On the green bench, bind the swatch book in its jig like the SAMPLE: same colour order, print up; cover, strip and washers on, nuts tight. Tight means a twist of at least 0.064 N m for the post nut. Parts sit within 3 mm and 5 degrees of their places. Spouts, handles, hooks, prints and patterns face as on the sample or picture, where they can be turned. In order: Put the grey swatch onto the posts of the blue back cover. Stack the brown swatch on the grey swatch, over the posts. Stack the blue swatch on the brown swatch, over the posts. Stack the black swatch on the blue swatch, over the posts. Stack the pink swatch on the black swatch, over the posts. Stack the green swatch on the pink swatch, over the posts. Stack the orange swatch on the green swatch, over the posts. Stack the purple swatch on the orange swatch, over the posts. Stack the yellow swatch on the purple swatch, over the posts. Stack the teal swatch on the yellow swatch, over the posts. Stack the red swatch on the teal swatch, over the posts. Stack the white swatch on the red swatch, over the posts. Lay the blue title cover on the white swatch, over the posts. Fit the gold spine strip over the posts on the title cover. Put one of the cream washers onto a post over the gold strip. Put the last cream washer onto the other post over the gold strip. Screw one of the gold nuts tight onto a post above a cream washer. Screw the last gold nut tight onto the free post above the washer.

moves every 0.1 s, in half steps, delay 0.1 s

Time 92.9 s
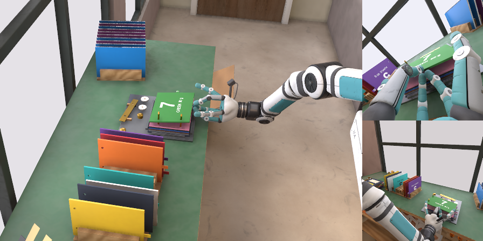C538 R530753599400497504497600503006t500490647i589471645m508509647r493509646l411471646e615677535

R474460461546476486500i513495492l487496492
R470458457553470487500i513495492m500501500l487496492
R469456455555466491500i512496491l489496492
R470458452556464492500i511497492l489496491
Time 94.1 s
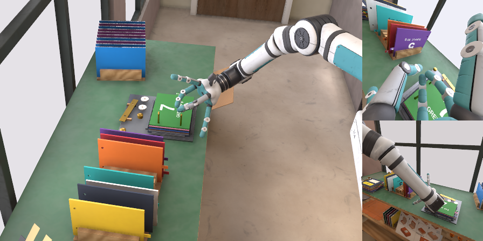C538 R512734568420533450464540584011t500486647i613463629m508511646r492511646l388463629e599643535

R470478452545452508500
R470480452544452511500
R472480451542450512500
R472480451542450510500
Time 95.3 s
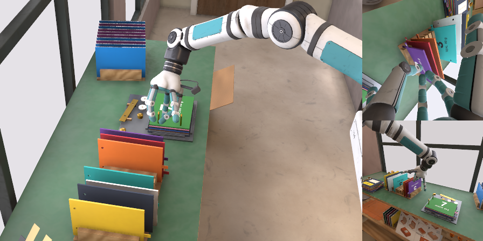C538 R493724538477579443405469496011t500486647i613463629m508511646r492511646l387463629e576627514

R469484459535444509500
R469484459535444509500
R469486459535444509500
R469488461535444509500
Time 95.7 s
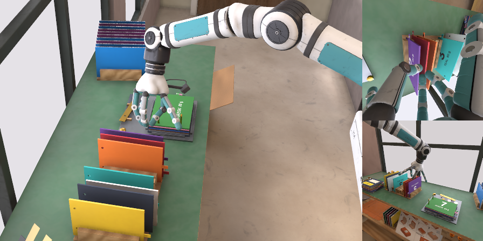C538 R486721530492591459419470449011t500486647i613463629m508511646r492511646l387463629e570623504

R469490461532444508500
R472494462532444508500
R476500467529448507500
R481508471526454504500
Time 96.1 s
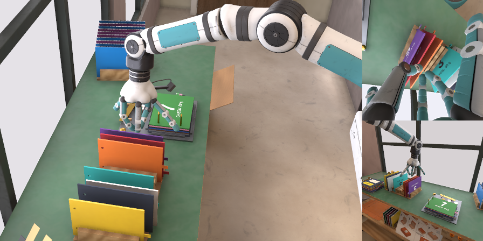C538 R479720522499598482450483415011t500486647i613463629m508511646r492511646l387463629e565618494

R487514480521462504500
R491516484514468502500
R495512489510478502500
R498508495507486501500
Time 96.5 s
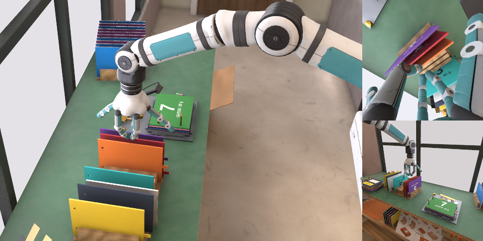C538 R476723518500600497479497402011t500486647i613463629m508511646r492511646l387463629e563617487

R501502497
hold
hold
hold
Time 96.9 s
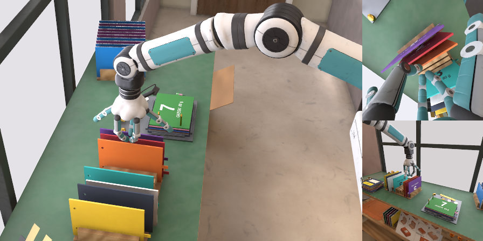C538 R475724517500600500485500401011t500486647i613463629m508511646r492511646l387463629e562617486

hold
hold
R503500503
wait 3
R501514502
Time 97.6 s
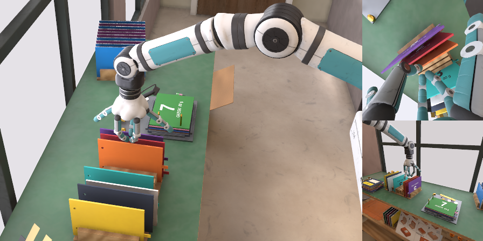C538 R475724517500600500485500401011t500486647i613463629m508511646r492511646l387463629e562618486

R499528503500498500500
R501532502
R502526499
R504520498
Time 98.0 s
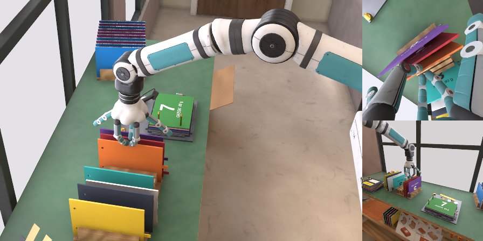C538 R475729518500600500486500401011t500486647i613463629m508511646r492511646l387463629e561622486

R502514499
R501506502
hold
hold
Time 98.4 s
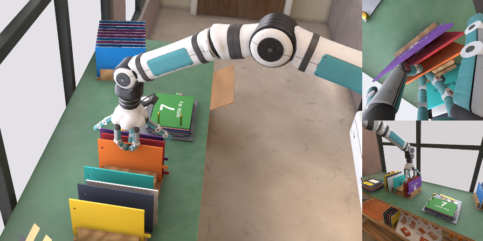C538 R475733517500600500486500401011t500487646i613463629m508511646r492511646l387463629e561624486

Rt500501500m499499500r501499500
Rt500504500m497496500r503496500
hold
Rt500504501m497496500r503496500
Rt500500499m499499499r501499499
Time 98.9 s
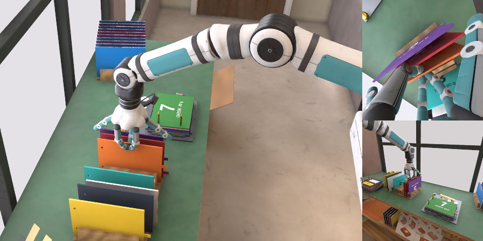C538 R475733518500600500486500401006t500490647i613463629m507509647r493509647l387463629e561624487

Rt500509494i498501502m494493494r506493494l502501502
Rt500517488i494502505m490486489r511486489l505502505
Rt500523484m487482485r514482485l506502505
R504494498i494502505m487483486l506502505
